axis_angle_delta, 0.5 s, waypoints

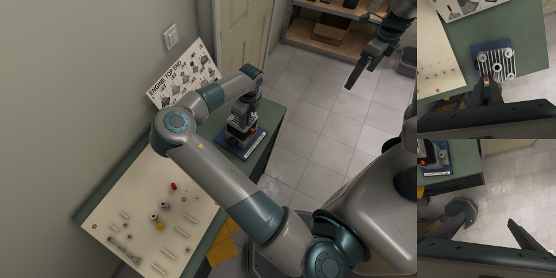R 353 -401 327, 0 0 -100, 0 -100 0, 128. L 543 -5 186, 0 0 -100, 19 -98 0, 16. Base. Camera 168 412 988, 44 -27 -86, -62 -78 -6

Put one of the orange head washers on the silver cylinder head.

right position: 0.0 0.0 0.0; rotation: 0.07 -0.97 0.24 0.1
left position: 0.0 0.0 1.6; rotation: -1.00 -0.05 0.08 0.2; gripper: 2.9
base: 0.0 0.0 0.0
